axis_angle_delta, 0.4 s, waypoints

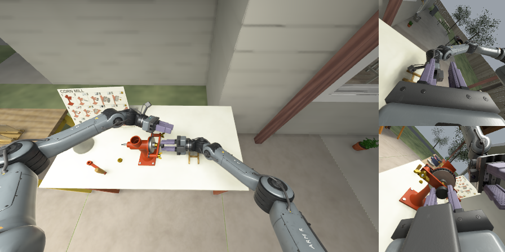R 464 213 190, -21 98 1, 56 11 82, 29. L 520 181 286, -1 -99 -15, -80 -8 59, 35. Base. Camera 227 15 830, 52 12 -85, 22 -98 0

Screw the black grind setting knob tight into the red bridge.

right position: 0.1 0.0 -0.2; rotation: -0.22 0.98 0.01 50.0; gripper: 0.0
left position: 0.0 0.0 0.0
base: 0.0 0.0 0.0
